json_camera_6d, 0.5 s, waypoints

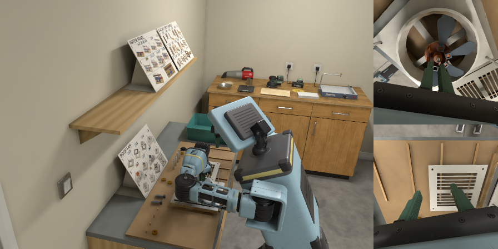R 193 119 2036, -2 92 40, -2 40 -92, 60. L 84 312 1776, 1 88 47, -44 -41 80, 11. Base. Camera 1141, 2 -91 -42
{"right": {"position": [0.193, 0.119, 2.036], "rotation": [0.999, 0.033, -0.013, -0.025, 0.402, -0.915], "gripper": 0.060}, "left": {"position": [0.084, 0.312, 1.776], "rotation": [-0.898, 0.216, -0.382, -0.439, -0.413, 0.798], "gripper": 0.011}, "base": [0.000, 0.000, 0.000]}

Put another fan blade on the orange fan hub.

{"right": {"position": [0.193, 0.119, 2.036], "rotation": [0.999, 0.033, -0.013, -0.025, 0.402, -0.915], "gripper": 0.060}, "left": {"position": [0.084, 0.312, 1.776], "rotation": [-0.898, 0.216, -0.382, -0.439, -0.413, 0.798], "gripper": 0.026}, "base": [0.000, 0.000, 0.000]}
